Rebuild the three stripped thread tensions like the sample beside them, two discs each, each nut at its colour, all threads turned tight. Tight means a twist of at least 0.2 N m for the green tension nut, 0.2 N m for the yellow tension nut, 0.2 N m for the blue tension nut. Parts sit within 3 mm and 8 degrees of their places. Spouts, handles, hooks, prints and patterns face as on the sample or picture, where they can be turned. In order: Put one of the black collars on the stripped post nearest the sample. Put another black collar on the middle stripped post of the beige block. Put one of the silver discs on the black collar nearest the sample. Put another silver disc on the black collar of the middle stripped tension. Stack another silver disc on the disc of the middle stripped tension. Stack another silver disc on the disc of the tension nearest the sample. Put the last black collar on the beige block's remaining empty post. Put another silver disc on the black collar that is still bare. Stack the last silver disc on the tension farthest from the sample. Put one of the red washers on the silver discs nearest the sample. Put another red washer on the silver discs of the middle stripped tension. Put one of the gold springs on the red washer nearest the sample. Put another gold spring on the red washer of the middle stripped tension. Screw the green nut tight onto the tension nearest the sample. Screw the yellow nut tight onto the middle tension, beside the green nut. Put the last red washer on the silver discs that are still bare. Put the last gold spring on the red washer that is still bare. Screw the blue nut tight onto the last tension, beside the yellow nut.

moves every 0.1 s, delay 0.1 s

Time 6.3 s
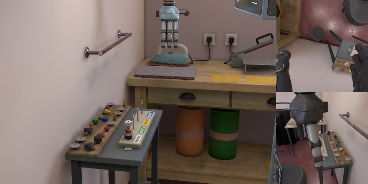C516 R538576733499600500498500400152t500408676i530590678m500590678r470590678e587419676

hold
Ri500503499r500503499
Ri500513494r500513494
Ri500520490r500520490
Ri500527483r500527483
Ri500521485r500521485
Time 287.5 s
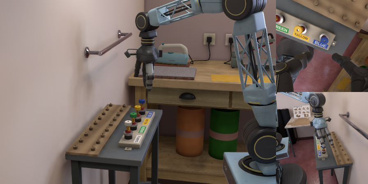C516 R512611661499600500486499599050t500462676i530624657m500536678r470619662e592518580

R512496498r500505496
Rr500503497
hold
R500500500r500502498
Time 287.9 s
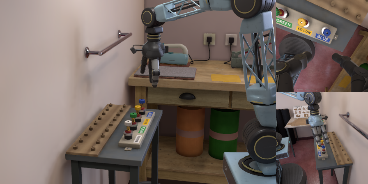C516 R516608661500600500487500599050t500462676i530624657m500536678r470622659e595518579

R500500500500501500500r500504496
hold
hold
hold
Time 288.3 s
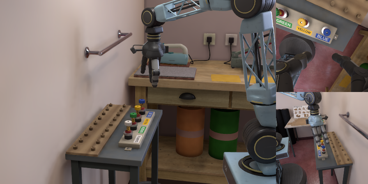C516 R516608661500600500488500599050t500462676i530624657m500536678r470622659e595518579

hold
hold
hold
hold
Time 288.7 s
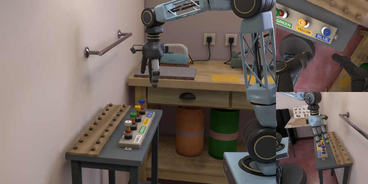C516 R516609661500600500488500599050t500462676i530624657m500536678r470622659e595518579

hold
hold
hold
hold
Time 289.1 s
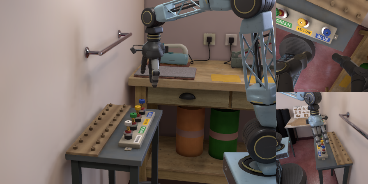C516 R516609661500600500488500599050t500462676i530624657m500536678r470622659e595518579

done
